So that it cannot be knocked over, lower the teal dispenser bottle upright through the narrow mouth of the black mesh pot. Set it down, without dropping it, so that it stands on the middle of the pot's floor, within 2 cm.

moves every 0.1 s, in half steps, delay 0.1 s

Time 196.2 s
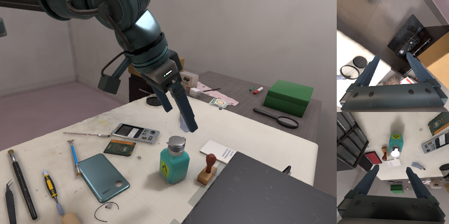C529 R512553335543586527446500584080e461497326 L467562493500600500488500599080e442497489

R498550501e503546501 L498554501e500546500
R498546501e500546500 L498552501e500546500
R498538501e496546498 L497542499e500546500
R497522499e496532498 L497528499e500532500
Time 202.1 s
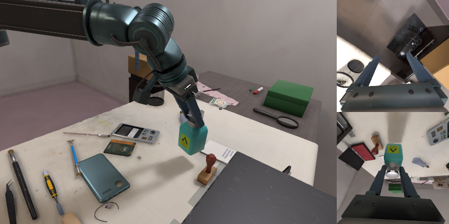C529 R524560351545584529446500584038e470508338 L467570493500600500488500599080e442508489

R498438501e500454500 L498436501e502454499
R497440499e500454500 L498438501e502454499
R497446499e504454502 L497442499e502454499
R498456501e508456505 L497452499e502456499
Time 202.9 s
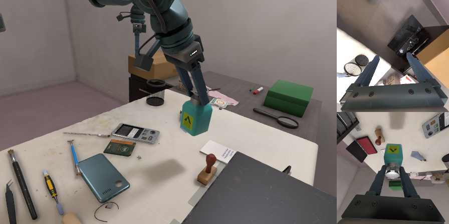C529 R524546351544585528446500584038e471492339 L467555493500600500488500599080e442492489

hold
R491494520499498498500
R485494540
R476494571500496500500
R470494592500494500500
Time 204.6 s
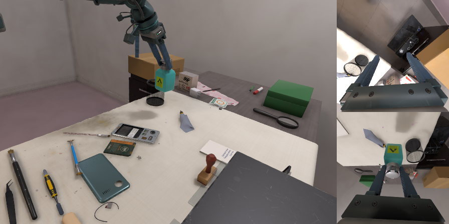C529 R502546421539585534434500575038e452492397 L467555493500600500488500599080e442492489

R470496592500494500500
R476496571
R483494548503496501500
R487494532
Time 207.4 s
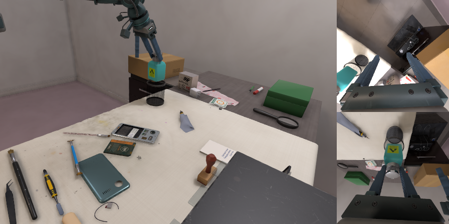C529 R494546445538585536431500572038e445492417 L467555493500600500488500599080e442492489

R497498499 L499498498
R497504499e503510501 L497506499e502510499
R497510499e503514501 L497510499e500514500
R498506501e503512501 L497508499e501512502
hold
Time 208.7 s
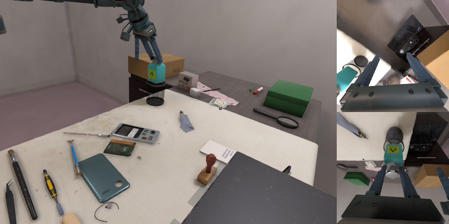C529 R494548445538585536431500572038e445494417 L467557493500600500488500599080e442494489

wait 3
R498496497
hold
R499494498
hold
hold
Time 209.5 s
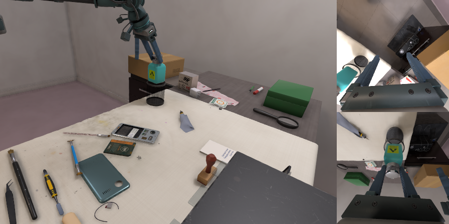C529 R494548445538585536431500572038e445494417 L467557493500600500488500599080e442494489

hold
R497496499
R497498499 L500498500
R497500499 L500502500
R497502499 L498504501
R497504499 L497504499
R499504498 L497504499
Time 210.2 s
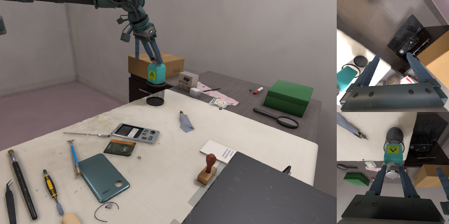C529 R494549445538585536431500572038e445496417 L467559493500600500488500599080e442496489

R500502500 L497504499
R498500501 L497502499
R497498499
hold
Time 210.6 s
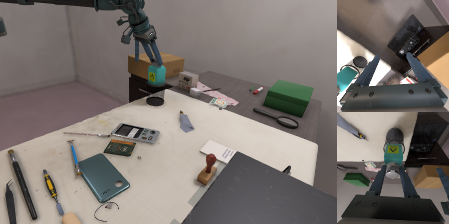C529 R494551445538585536431500572038e445497417 L467560493500600500488500599080e442497489

hold
hold
R498500501 L500500500
R498512501e502518499 L500512500e503518501
R497528499e503532501 L498530501e501532502
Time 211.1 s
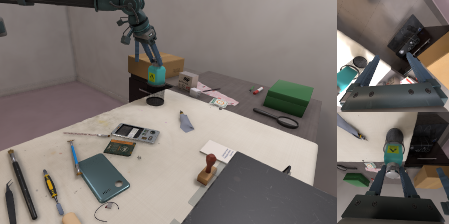C529 R494552445538585536431500572038e445498417 L467561493500600500488500599080e442498489

R497544499e504542500 L497544499e500542500
R499550498e507546503 L497550499e500546500
R497550499e507546503 L499550498e502546499
R497542499e502546499 L497544499e503546501
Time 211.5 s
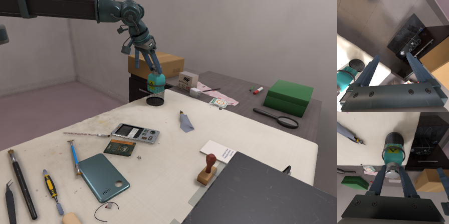C529 R494561445537586535431500572038e446506417 L467570493500600500488500599080e442506489

R497526499e498534497 L497530499e503534501
hold
hold
hold
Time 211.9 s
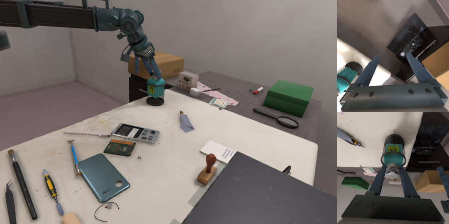C529 R494565445540584537431500573039e445512416 L467575493500600500488500599080e442512489

hold
R497504499504498510500
R497504499507498515500
R497504499506498513500
R498504501500498507500
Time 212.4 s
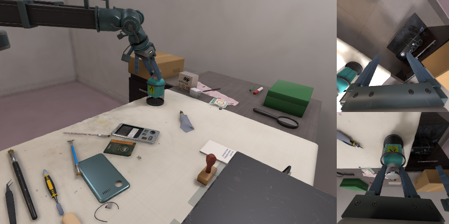C529 R494565445535585540431495572038e447512415 L467575493500600500488500599080e442512489

R498506501488500496500
R498506501478500488500
R497506499480498491500
R499504498490498499500
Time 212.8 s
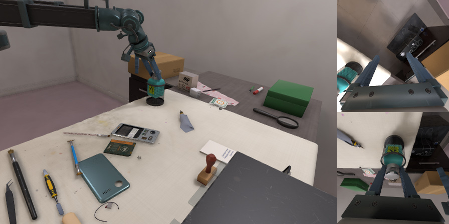C529 R494566445539586534432503573039e445512418 L467575493500600500488500599080e442512489

R499506498505498511500
R499504498514498519500
R498506501512498519500
R497504502504500510500
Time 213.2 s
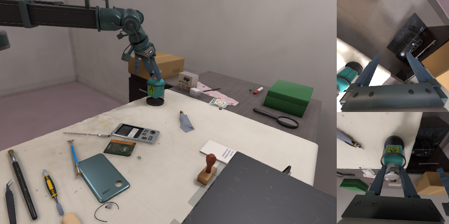C529 R494566445536586536431498572039e447512416 L467575493500600500488500599080e442512489

R497506502492500498500
R498504501482500490500
R498504501482500490500
R500504500489498497500
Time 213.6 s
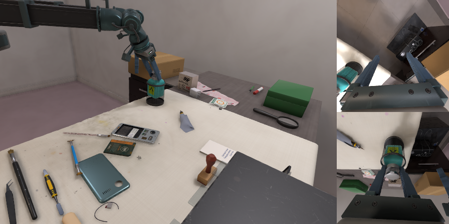C529 R494566445537587533431502573039e446512418 L467575493500600500488500599080e442512489

R502504499504498510500
R502504499514498519500
R497504499512498519500
R498506501503498512500
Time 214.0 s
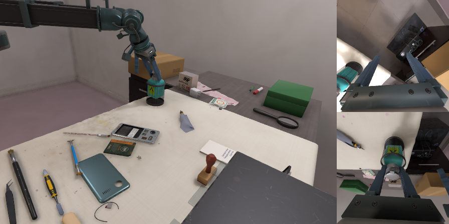C529 R494567445535587535431498573039e448512417 L467575493500600500488500599080e442512489

R497508502490500499500
R498506501482500490500
R500506500480498491500
R500506500490498499500
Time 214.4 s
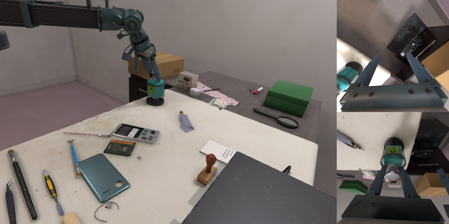C529 R494567445537587532432502573039e447512419 L467575493500600500488500599080e442512489

R502506499503498512500
R499506498513498520500
R500508500512498519500 L503502501
R498506501503498512500
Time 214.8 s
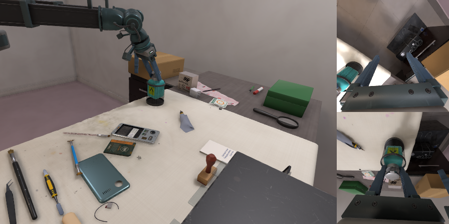C529 R494567445533588534431498572039e449512418 L467575493500600500488500599080e442512489

R497508502490500499500
R498508501480500491500
R500508500481500493500
R500506500489498502500
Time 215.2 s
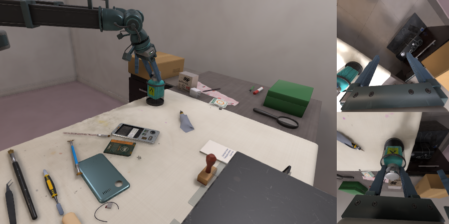C529 R494568445536588530431503573039e447512420 L467575493500600500488500599080e442512489

R502506499504498514500
R499506498514498522500
R500506500511498521500
R498506501502498511500
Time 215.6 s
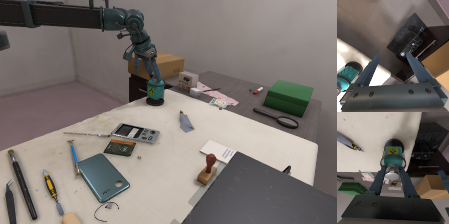C529 R494568444530589533431497573039e451512418 L467575493500600500488500599080e442512489

R497506502490498499500
R498506501480500491500
R500506500481500493500
R500504500491498501500
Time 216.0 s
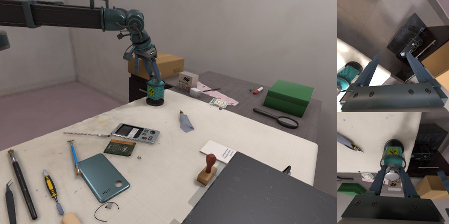C529 R494569445534590528431503573039e448512421 L467575493500600500488500599080e442512489

R502506499503498512500
R500506500513498520500
R500506500513498520500
R498504501503498512500
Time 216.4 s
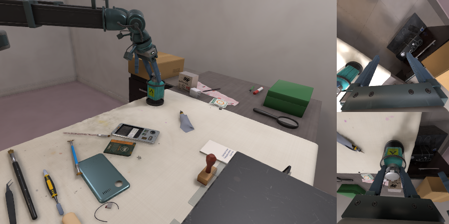C529 R494569445529591530431498572039e451512420 L467575493500600500488500599080e442512489

R498506504490500499500
R498506501482500490500
R500506500483500492500
R500504500491498501500
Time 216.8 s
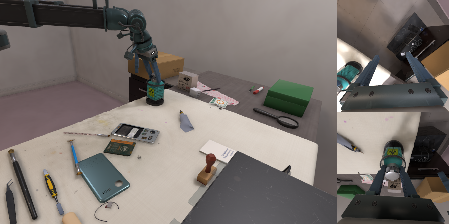C529 R494570445531591526431503573039e450512422 L467575493500600500488500599080e442512489

R502506499503498512500
R500504500513498520500
R500504500512498519500
R498504501503498512500
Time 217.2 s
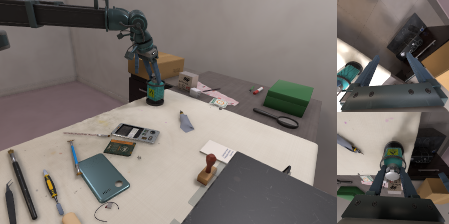C529 R494570444526592529431497572039e454512420 L467575493500600500488500599080e442512489

R498504504496500505500
R498506501493500500500
R498504501493500500500
R500504500
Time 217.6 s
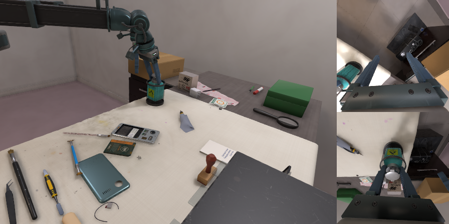C529 R494570445526593527431498572039e453512422 L467575493500600500488500599080e442512489

hold
hold
R500504500491498496500
R500502500486498492500
R500502500487500494500
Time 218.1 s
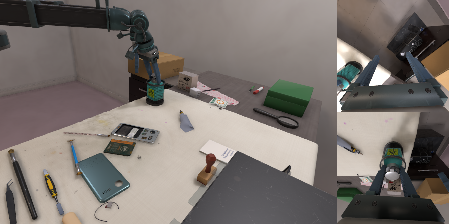C529 R494570445527593525431500572039e452512423 L467575493500600500488500599080e442512489

R502502499493500500500
R502504499504498510500
R500502500512498519500
R498504501512498519500
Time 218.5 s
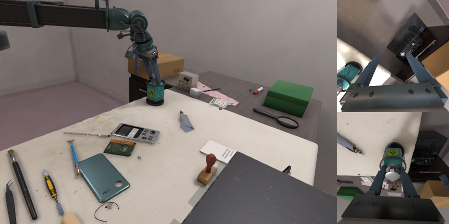C529 R494571445528593523431503573039e452512424 L467575493500600500488500599080e442512489

R498502501505500511500
R498504501492500498500
R498504501482500490500
R500502500482500490500
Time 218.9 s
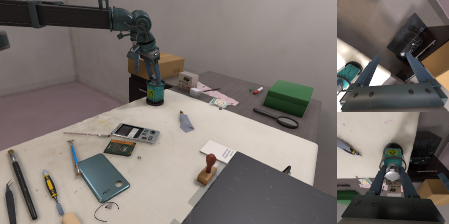C529 R494571445524594525431498572039e455512423 L467575493500600500488500599080e442512489

R500502500490500499500
R502504499503498512500
R501502497513498520500
R500502500512498519500
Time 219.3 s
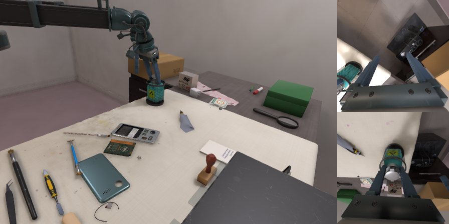C529 R494571445525595521431502573039e454512425 L467575493500600500488500599080e442512489

R498502501505500511500
R498504504490500499500
R498502501482500490500
R500502500483500492500
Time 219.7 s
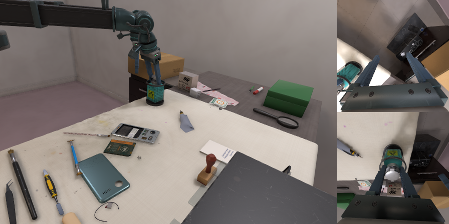C529 R494572445521595522431498572039e456512424 L467575493500600500488500599080e442512489

R502502499489498497500
R501502497503498512500
R500502500513498520500
R500502500511500521500
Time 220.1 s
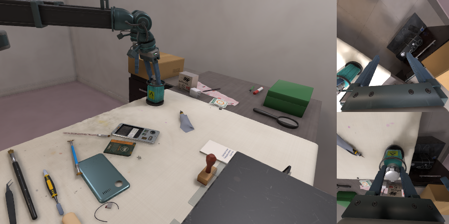C529 R494572445522596518431503572039e456512427 L467575493500600500488500599080e442512489

R498502501503500512500
R498504501490500499500
R498502501482500490500
R500502500483500492500
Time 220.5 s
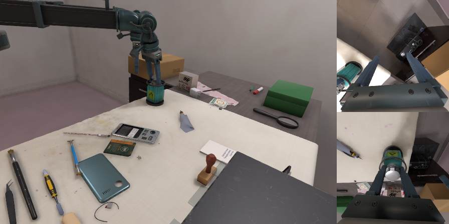C529 R494573445518597517431500572039e457512428 L467575493500600500488500599080e442512489

R502502499490500499500
R502502499503498512500
R500502500511498521500
R500502500511498521500
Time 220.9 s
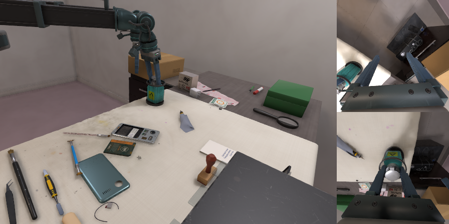C529 R494573445518597514431503572039e458512429 L467575493500600500488500599080e442512489

R498502501503500512500
R498502501490500499500
R498502501482500490500
R500500500484500489500
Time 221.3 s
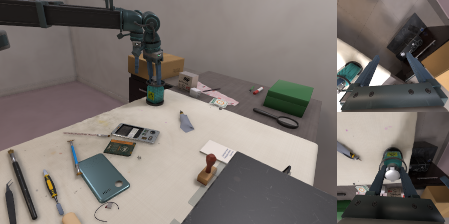C529 R494574445513598514431498572039e462512429 L467575493500600500488500599080e442512489

R500500500491500496500
R502500499506498510500
R500498500516498518500
R500498500515498517500
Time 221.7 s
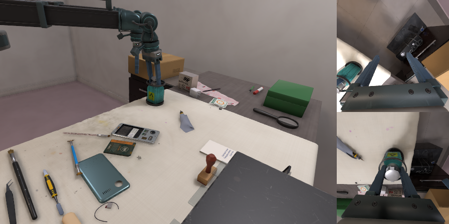C529 R494574444513598511431501572039e462512429 L467575493500600500488500599080e442512489

hold
R498498504499500498500
R498498504494500494500
R499498503495500496500
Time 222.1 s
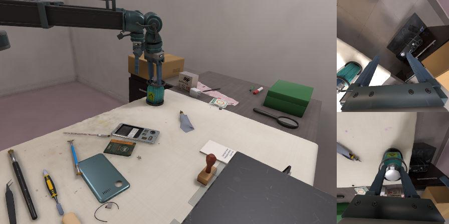C529 R494574444510599514431497572039e463512429 L467575493500600500488500599080e442512489

R500496500498500497500
hold
hold
R502496499491500494500
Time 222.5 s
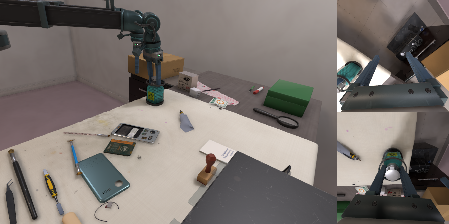C529 R493574445511599513431499572039e462512430 L467575493500600500488500599080e442512489

R502496499486500490500
R502498499486500492500
R502500496490500499500
R502502496500500512500
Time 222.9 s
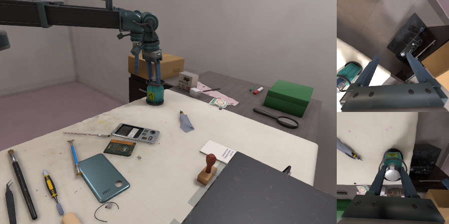C529 R493574445514599509431504572039e460512432 L467575493500600500488500599080e442512489

R502500496508500521500
R500498500506498517500
R498498501
R498500501500500500500
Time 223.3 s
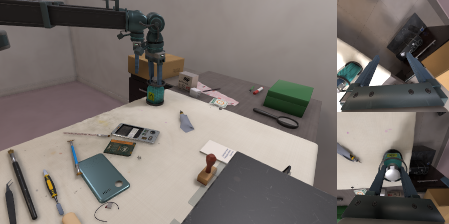C529 R494574444505599510431496572039e466512431 L467575493500600500488500599080e442512489

R498500501495500496500
R500498500495500496500
hold
hold
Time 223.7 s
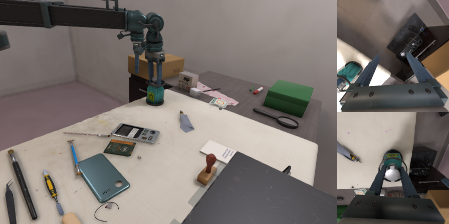C529 R493575445507599508431499572039e465512432 L467575493500600500488500599080e442512489

R500498500491500496500
R500498500484500493500
R501498497484500493500
R501500497492500498500
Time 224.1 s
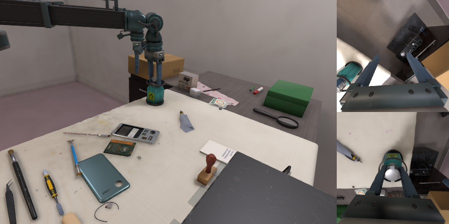C529 R493575445508600505431502573039e464512434 L467575493500600500488500599080e442512489

R502500496503498508500
R501500497512498516500
R500498500511498514500
hold
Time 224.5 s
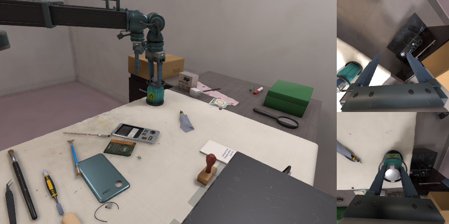C529 R494575444504600506431499572039e467512433 L467575493500600500488500599080e442512489

R498500504501500502500
R498500504497500495500
R498500501498500497500
R500498500
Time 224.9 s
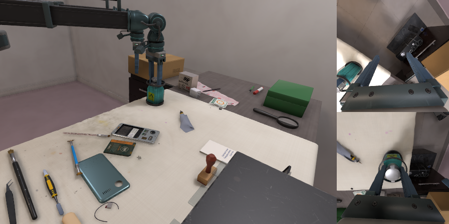C529 R493575445504600505431499572039e467512434 L467575493500600500488500599080e442512489

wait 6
R500500500500500500510
R500500500500500500505
hold
hold
hold
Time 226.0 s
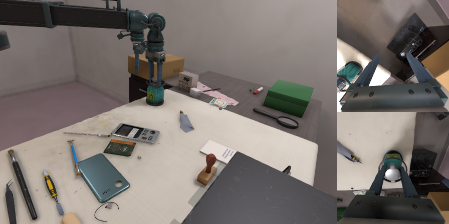C529 R493575445505600505431500572039e466512434 L467575493500600500488500599080e442512489

hold
hold
hold
R503496498 L500496500
R503486498e504488495 L500486500e500488500
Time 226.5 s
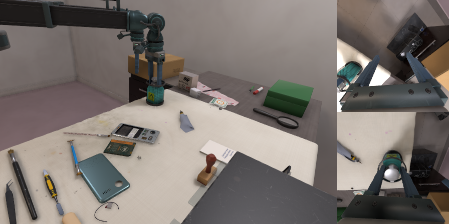C529 R493575445505600504431500572043e466512434 L467575493500600500488500599080e442512489

R501470497e503472493 L499470498e500472500
R497452499e500460496 L497452499e500460500
R496438500e499452498 L496438498e500452500
R498434501e501452497 L497434499e500452500
